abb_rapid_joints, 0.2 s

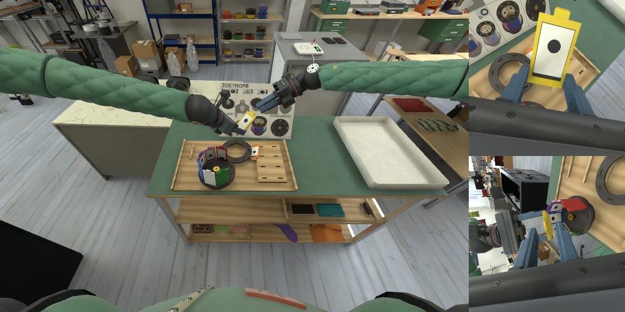R joints 99 50 -110 105 -30 44 -4, 753 -100 340, -11 84 -53, 35 -47 -81, 26. L joints 102 41 -116 124 -133 34 55, 700 -10 281, 43 -58 -69, -80 -60 0, 51. Torso joints 886. Base. Head 0 48. Camera 146 -1 743, 66 0 -75, 1 -100 0
T_ROB_R: MoveAbsJ [99.0,50.5,-110.2,104.7,-29.8,43.8,-4.0], vmax, fine, tool0;
T_ROB_R: g_MoveTo 26.3;
T_ROB_L: MoveAbsJ [101.6,40.7,-116.2,124.4,-133.2,33.9,55.3], vmax, fine, tool0;
T_ROB_L: g_MoveTo 50.9;
Set_torso [886.1];
Set_base [0.0,0.0,0.0];
Set_head [0.4,47.9];

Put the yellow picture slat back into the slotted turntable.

T_ROB_R: MoveAbsJ [99.0,50.0,-110.9,105.2,-29.7,42.6,-4.2], vmax, fine, tool0;
T_ROB_L: MoveAbsJ [101.4,40.7,-116.2,124.5,-133.5,34.1,55.5], vmax, fine, tool0;
T_ROB_L: g_MoveTo 40.9;
Set_torso [888.5];
